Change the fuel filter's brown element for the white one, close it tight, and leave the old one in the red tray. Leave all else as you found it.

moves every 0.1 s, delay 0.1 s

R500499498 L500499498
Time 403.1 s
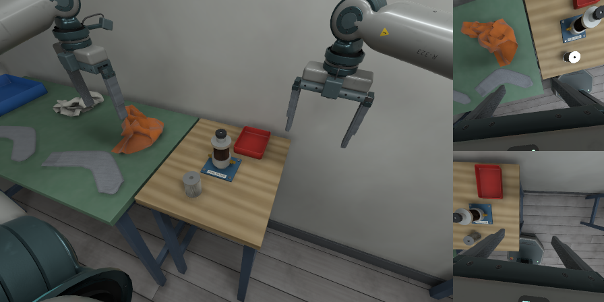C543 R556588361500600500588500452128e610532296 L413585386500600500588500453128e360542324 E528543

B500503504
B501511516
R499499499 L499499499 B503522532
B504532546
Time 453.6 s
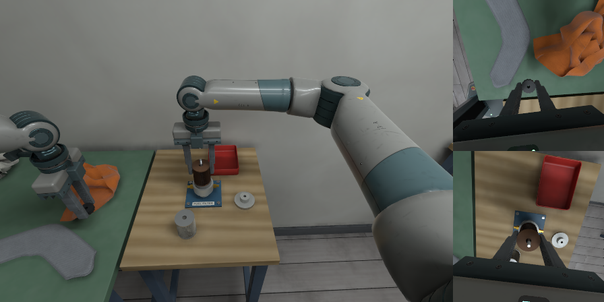C539 R479622377500600500600500504056e563554363 L400629344500600500490500599036e360527277 E478539

R501432499e497462498
R502442503
R504455508
R508473518
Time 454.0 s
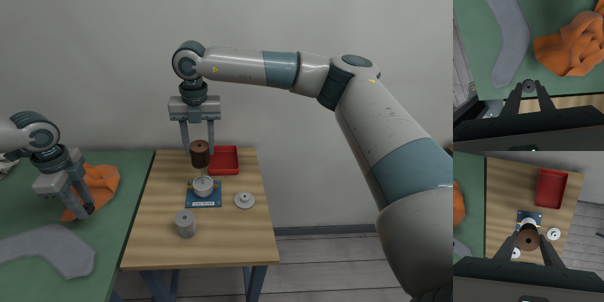C539 R479602378500600500600500504056e562542363 L400629344500600500490500599036e360527277 E478539

R511490529
R515510541
R518526549
R520539554
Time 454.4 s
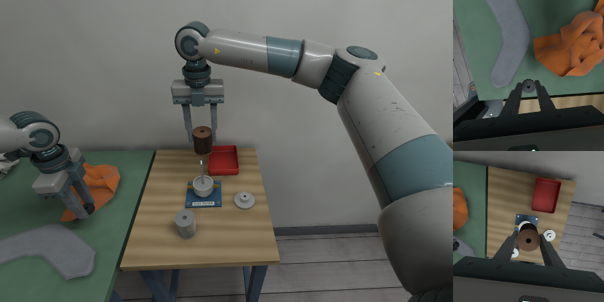C539 R482597387500600500600500504056e563541363 L400629344500600500490500599036e360527277 E478539

R521545556
R521549556
R520550555
R519549551501500500500
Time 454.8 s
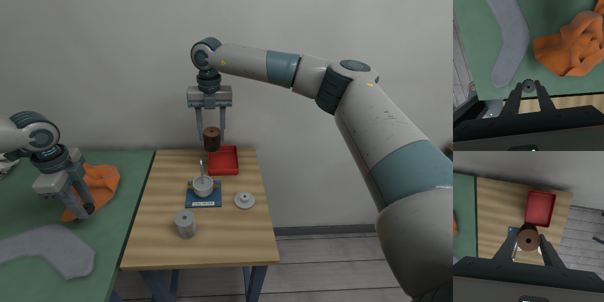C539 R487609403500600499600500504056e563547363 L400629344500600500490500599036e360527277 E478539

R517547545
R513541533
R508534520
R504522509
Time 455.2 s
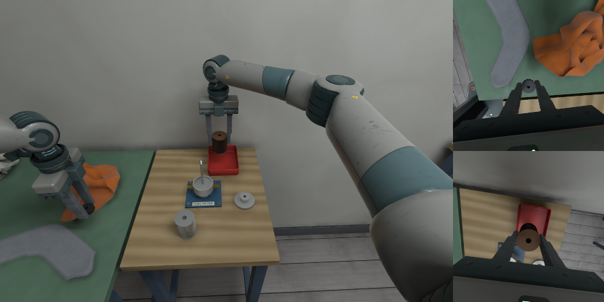C539 R493625418500600499600500504056e558556363 L400629344500600500490500599036e360527276 E478539

hold
hold
hold
hold
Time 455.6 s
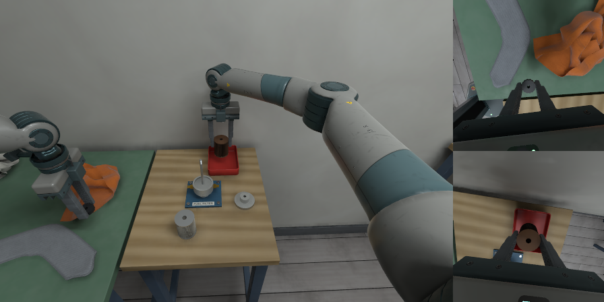C539 R494630420500600500600500504056e558558363 L400629344500600500490500599036e360527277 E478539

hold
R501507498
R503515496
R504523495
R505526495
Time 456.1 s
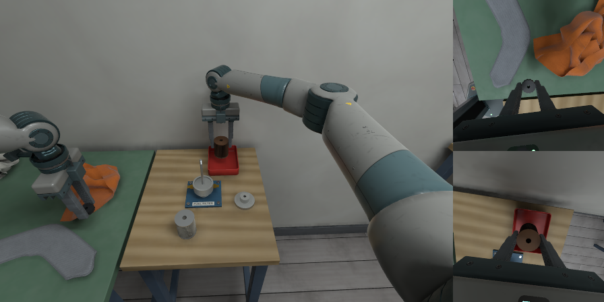C539 R494632420500600500600500504056e558559363 L400629344500600500490500599036e360527277 E478539

R504523496
R503518497
R501511498
hold
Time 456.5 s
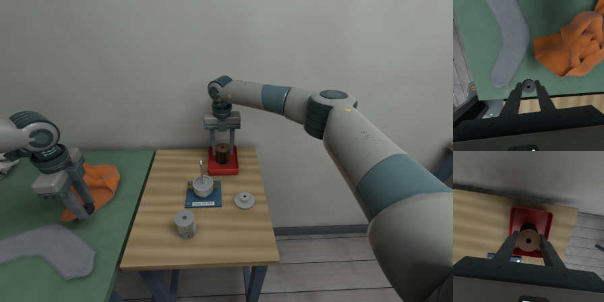C539 R495640419500600500600500504056e559563363 L400629344500600500490500599036e360527277 E478539

hold
hold
R500500498500500500521
hold
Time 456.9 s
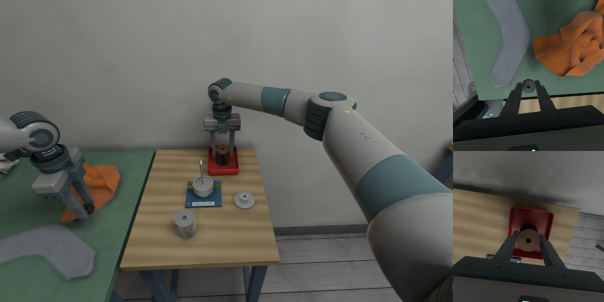C539 R495641419500600500600500504056e559564363 L400629344500600500490500599036e360527277 E478539

hold
hold
R501492499
R501482499
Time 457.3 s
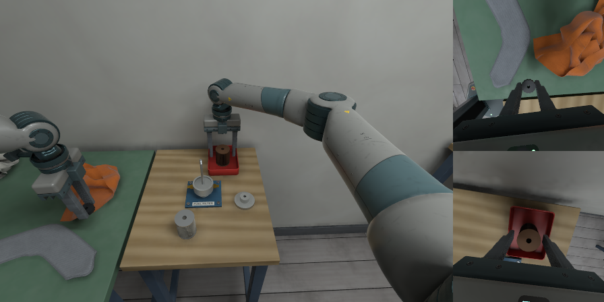C539 R495641419500600500600500504077e559564363 L400629344500600500490500599036e360527277 E478539

R500467498
R499454495
R496448486
R492448474
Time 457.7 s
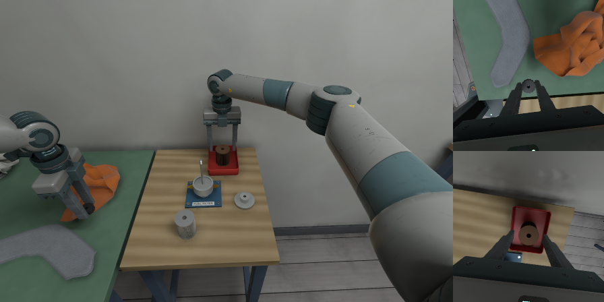C539 R495632418500600500600500504077e560560363 L400629344500600500490500599036e360527277 E478539

R487451460500500500512
R484452451
R482455443e506475499
R480459438e503477499
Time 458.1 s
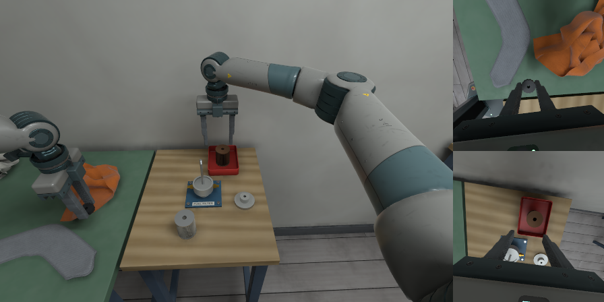C539 R490614405500600501600500504079e565550363 L400629344500600500490500599036e360527277 E478539

R478469433
R477480429
R476490426
R476496425
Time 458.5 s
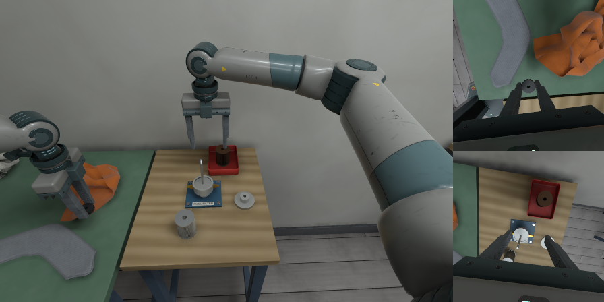C539 R484607387500600501600500504089e566546363 L400629344500600500490500599036e360527277 E478539

R475501425
R475508426
R476519429
R479533435
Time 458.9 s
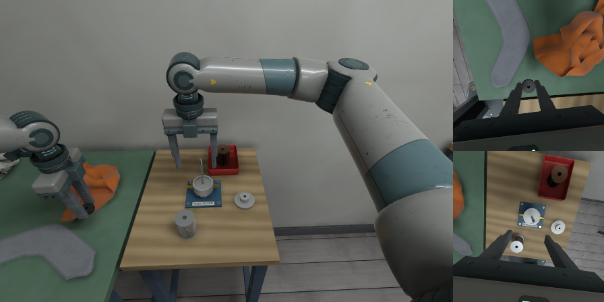C539 R476608364500600501600500504089e562545363 L400629344500600500490500599036e360527277 E478539

R482544443
R484549450e476529501
R488547460e480529500
R492540473e485525499
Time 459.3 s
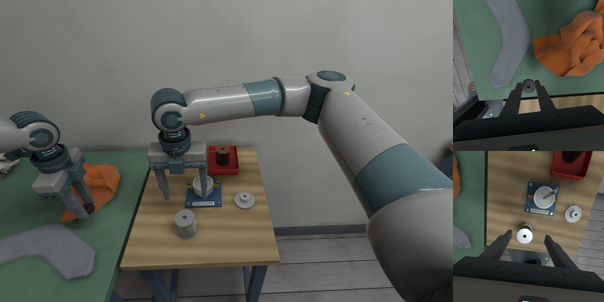C539 R470621347501600501600499504089e554552364 L400629344500600500490500599036e360527277 E478539

R496529485e492520499
R499517492e496513499
R500508496e500507500
Re499501500
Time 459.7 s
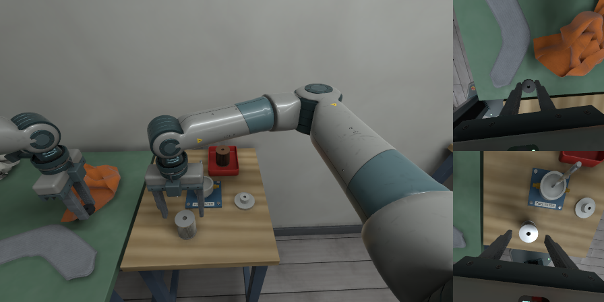C539 R469631342500600500600500504089e550559364 L400630344500600500490500599036e360528277 E478539

hold
hold
hold
R501511500500500500490
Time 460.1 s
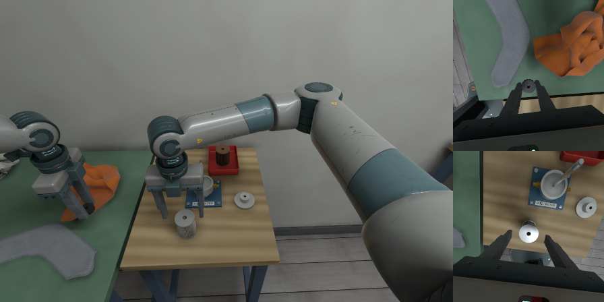C539 R469631342500600500600500504089e550558364 L400629344500600500490500599036e360527277 E478539

R501522500
R501531500
R501531500
R500523500
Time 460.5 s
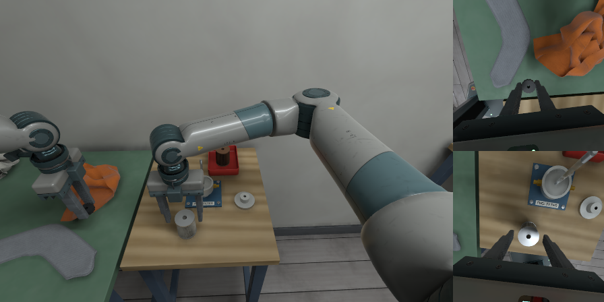C539 R469637342500600500600500504079e550562364 L400629344500600500490500599036e360527277 E478539

hold
hold
R501500499500500501472
hold
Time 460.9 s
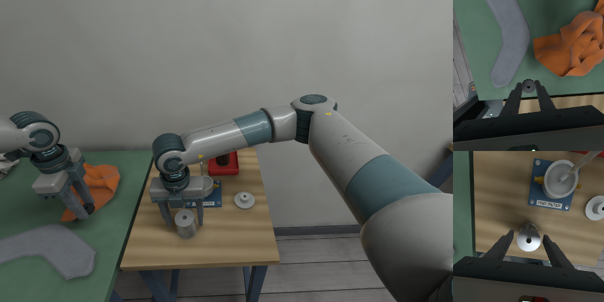C539 R469642342500600500600500504065e550565363 L400629344500600500490500599036e360527277 E478539

R501499499
hold
hold
R500499499500500500495
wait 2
R501489500
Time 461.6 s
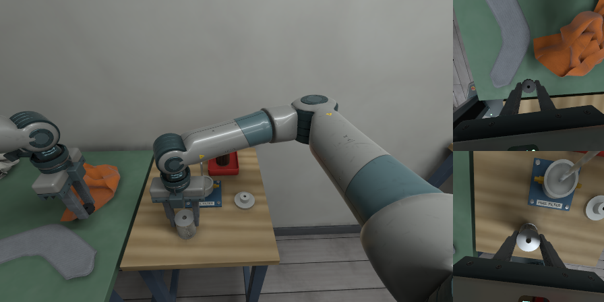C539 R469642342500600500600500504056e551566363 L400629344500600500490500599036e360527277 E478539

R501478501
R503463507
R505451514
R508444524
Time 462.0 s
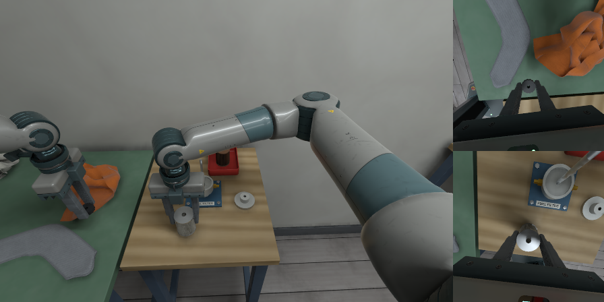C539 R469635343500600500600500504056e552560364 L400629344500600500490500599036e360527277 E478539

R510441531
R512441535
R512440536
R512440538
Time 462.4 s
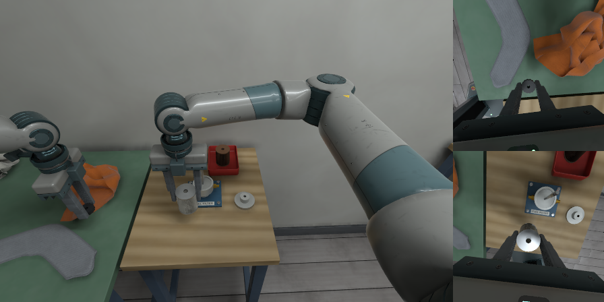C539 R472617353500600499600500504056e557550364 L400629344500600500490500599036e360527277 E478539

R512442539
R513449542
R514459544
R514472542
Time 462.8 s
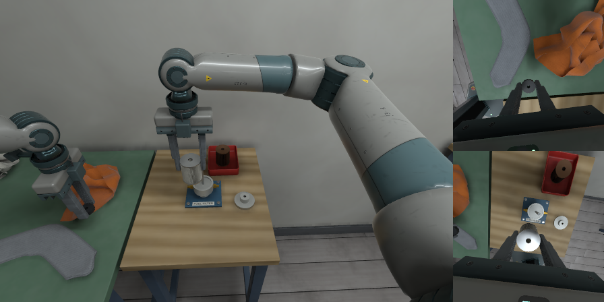C539 R475602364500600499600500504056e560543363 L400629344500600500490500599036e360527277 E478539

R512485535
R508498525e501499500
R505507515e501502500
R503509507
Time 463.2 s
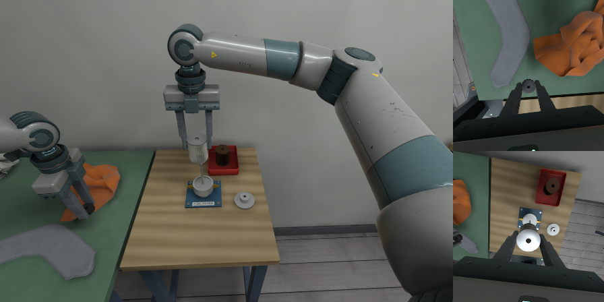C539 R478596375500600499600500504056e562540363 L400629344500600500490500599036e360527277 E478539

hold
hold
hold
hold
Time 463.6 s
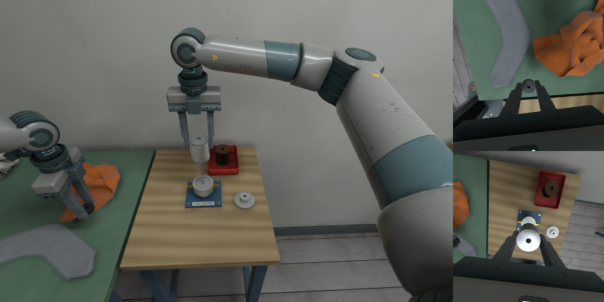C539 R479598378500600500600500504056e562540363 L400629344500600500490500599036e360527277 E478539

R500506499
R500513499
R500526499
R500536499
R501549499
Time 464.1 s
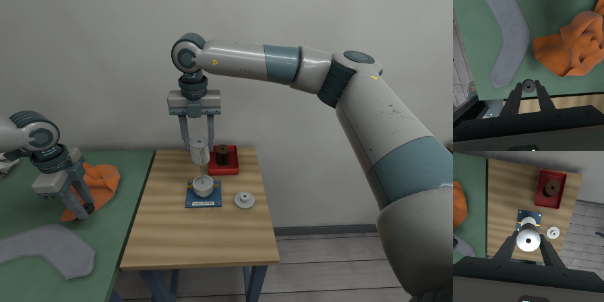C539 R479601378500600500600500504056e563542363 L400629344500600500490500599036e360527277 E478539

R501557499
R500555499
R500547499
R500535499
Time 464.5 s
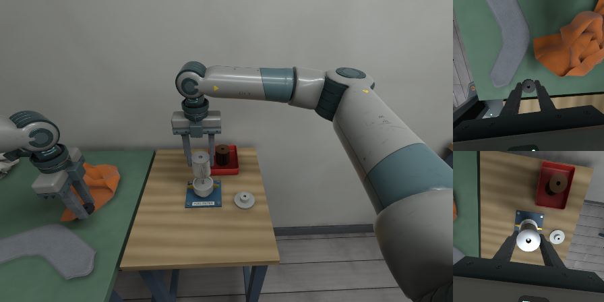C539 R479618378500600499600500504056e563551363 L400629344500600500490500599036e360527277 E478539

R500524498
R501514499
hold
hold
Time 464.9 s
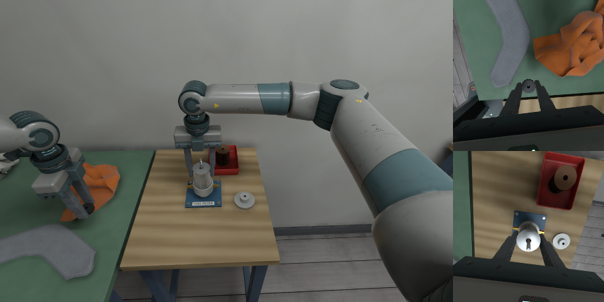C539 R479627378500600500600500504056e563557363 L400629344500600500490500599036e360527277 E478539

hold
R501501499500500500521
hold
R500500499
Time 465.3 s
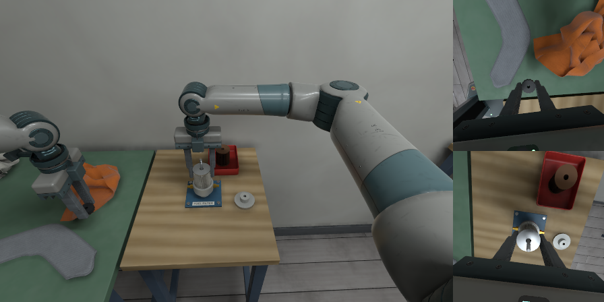C539 R479628378500600500600500504068e563557363 L400629344500600500490500599036e360527277 E478539

hold
R500496499
R500487499
R501475499
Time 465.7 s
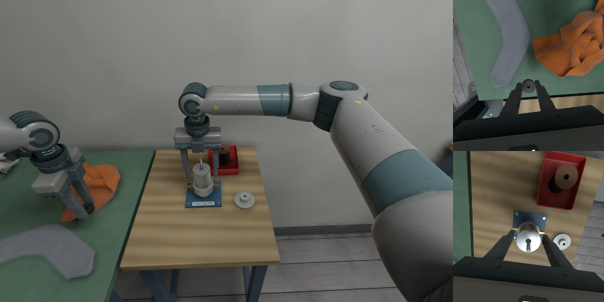C539 R479628378500600500600500504077e563557363 L400629344500600500490500599036e360527277 E478539

R501460499
R503450498
R511449496
R522455494e518475497
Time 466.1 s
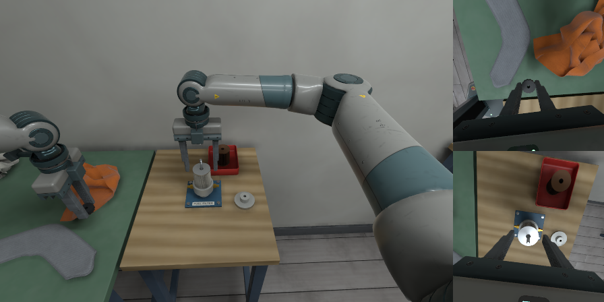C539 R479618378500600500600500504077e563552363 L400629344500600500490500599036e360527277 E478539

R536471491
R548487489
R555509487
R556527486
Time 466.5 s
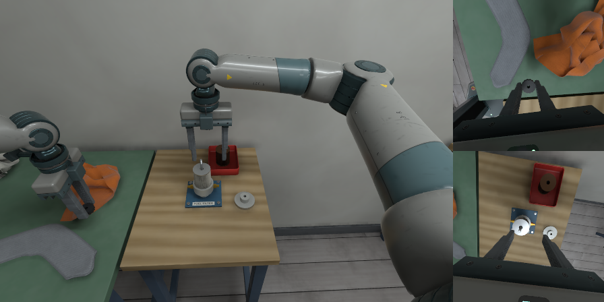C539 R490608375500600500600500504077e576547361 L400629344500600500490500599036e360527277 E478539

R554544486
R550554488
R543560489
R536561491e530527487
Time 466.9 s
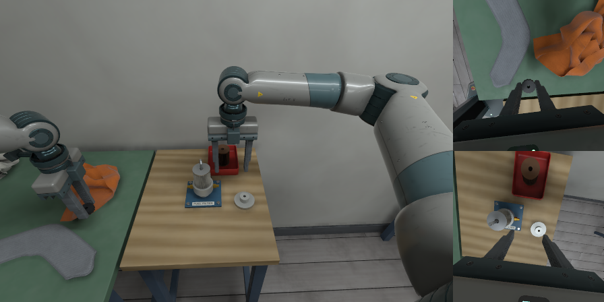C539 R504618372499600500600501504077e589553358 L400629344500600500490500599036e360527277 E478539

R524553493e518523491
R514541495
R506525497
hold
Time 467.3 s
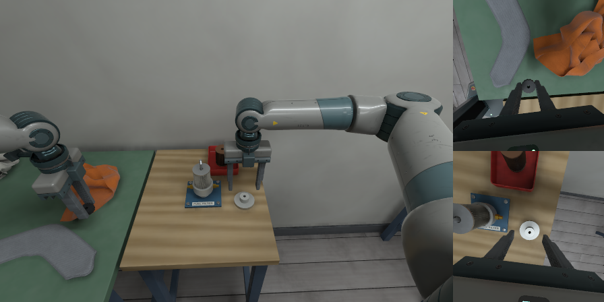C539 R513636370500600500600500504077e597560354 L400629344500600500490500599036e360527277 E478539

hold
hold
hold
R500509498501500500477
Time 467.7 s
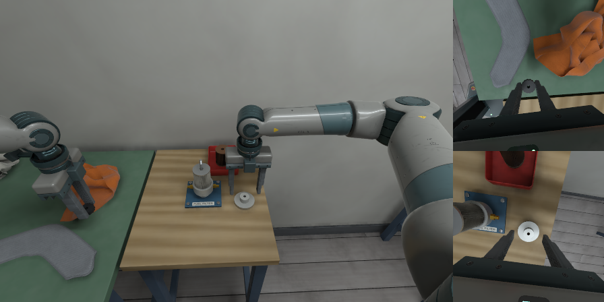C539 R514639370500600500600500504077e597562354 L400629344500600500490500599036e360527277 E478539

R500519498
R500527498
R500526499
R500519499500500500500
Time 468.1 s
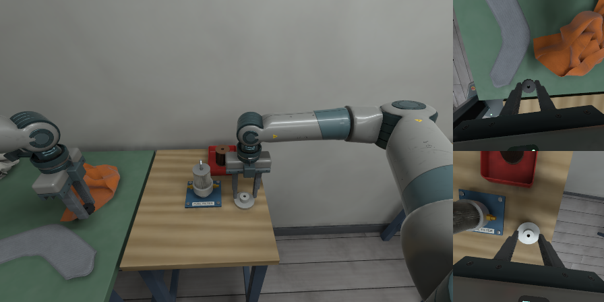C539 R514645369500600500600500504054e597564354 L400629345500600500490500599036e360527277 E478539

hold
hold
R500500499500500500472
hold
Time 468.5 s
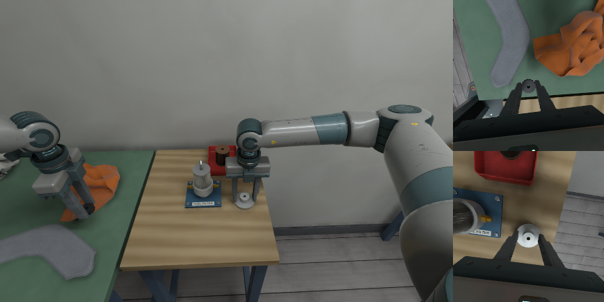C539 R514649369500600500600500504049e597567353 L400629344500600500490500599036e360527277 E478539

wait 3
R500499499500500500494
hold
hold
R500488499
R498475499
R491456501
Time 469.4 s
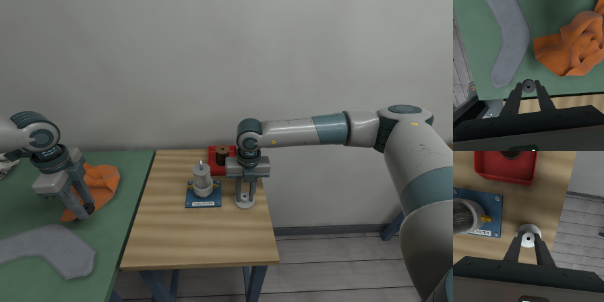C539 R514649369500600500600500504031e597567353 L400629344500600500490500599036e360527277 E478539

R482443503
R472435505
R466432506e467466515
R462431507
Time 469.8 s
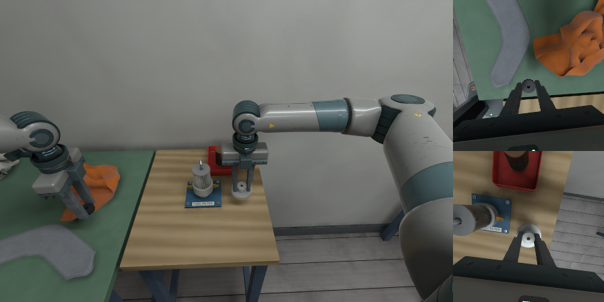C539 R510634370500600500600500504031e594560355 L400629344500600500490500599036e360527277 E478539

R461432507
R458437507
R456445508
R453460509
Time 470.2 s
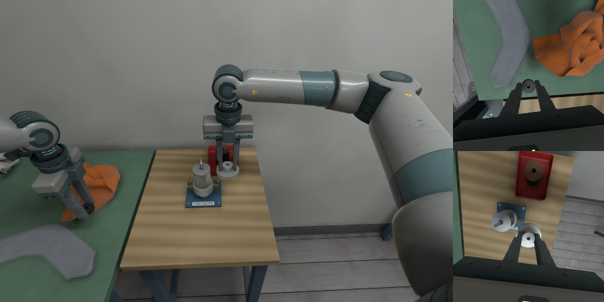C539 R498613373500600500600500504031e582549360 L400629344500600500490500599036e360527277 E478539

R452474509
R459490508
R468501506
R481508503
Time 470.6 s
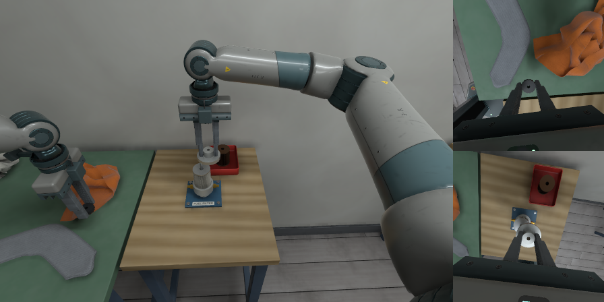C539 R483603376500600499600500504031e565544363 L400629344500600500490500599036e360527277 E478539

R491511501
R497508500
hold
hold
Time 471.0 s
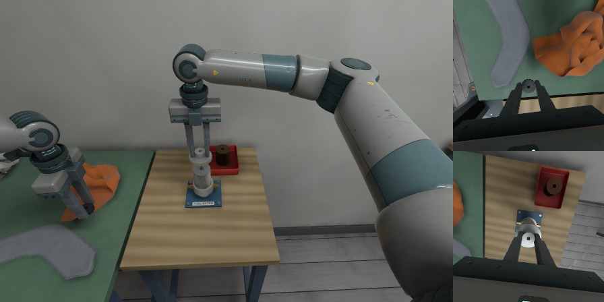C539 R479606377500600500600500504031e563545363 L400629344500600500490500599036e360527277 E478539

hold
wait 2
R501501499
R501503499
R501505499
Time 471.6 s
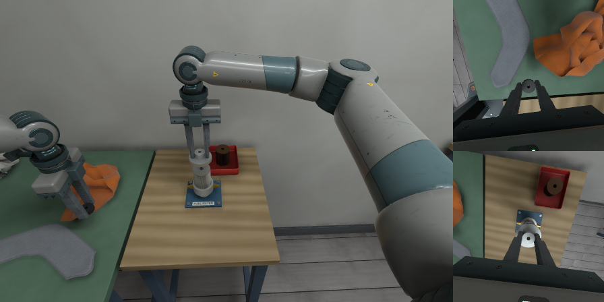C539 R479607377500600500600500504031e563546363 L400629344500600500490500599036e360527277 E478539

R501506499
R501506499
R501506499
R500506499
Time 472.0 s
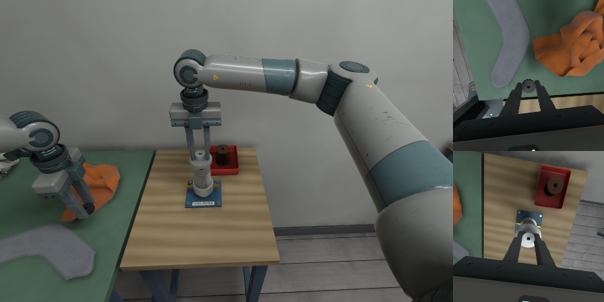C539 R479609377500600500600500504031e563547363 L400629344500600500490500599036e360527277 E478539

R500506499
R500507499
R500507499
R501507499
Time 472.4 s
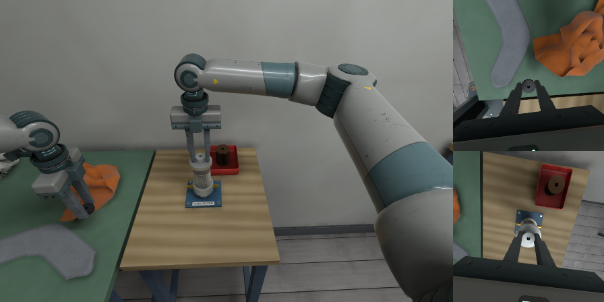C539 R479611377500600500600500504031e563548363 L400629344500600500490500599036e360527277 E478539

R501506499
R501506499
R500506499
R500506499
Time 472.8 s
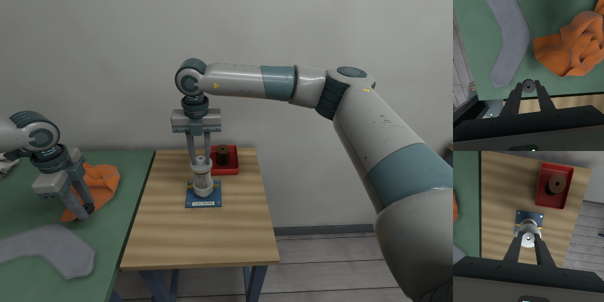C539 R479614377500600500600500504031e563550363 L400629344500600500490500599036e360527277 E478539

R500506499
R500506499
R501506499
R501506499
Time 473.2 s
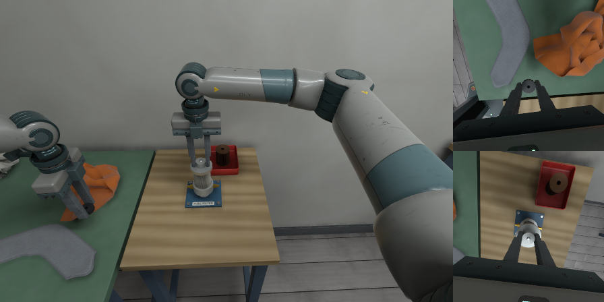C539 R479616377500600500600500504031e563551363 L400629344500600500490500599036e360527277 E478539

R501506499
hold
hold
hold
